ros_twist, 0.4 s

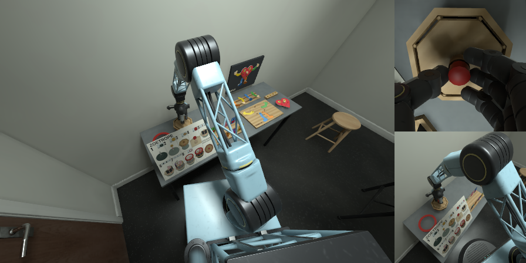R 744 208 107, -2 -1 -100, 100 -5 -2, 23, tips 0 -26 176, 30 12 176, 0 21 178, -30 13 176. Camera 13 193 917, 59 -8 -81, -14 -99 0

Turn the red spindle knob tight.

twist: {linear: {x: -0.007, y: -0.002, z: 0.002}, angular: {x: 0.00, y: 0.01, z: -2.00}}
gripper: {position: 0.008}
thumb: {thumb_x: 0.000, thumb_y: -0.010, thumb_z: 0.005}
index: {index_x: 0.000, index_y: 0.001, index_z: 0.003}
middle: {middle_x: 0.000, middle_y: 0.005, middle_z: 0.001}
ring: {ring_x: 0.000, ring_y: 0.004, ring_z: 0.003}
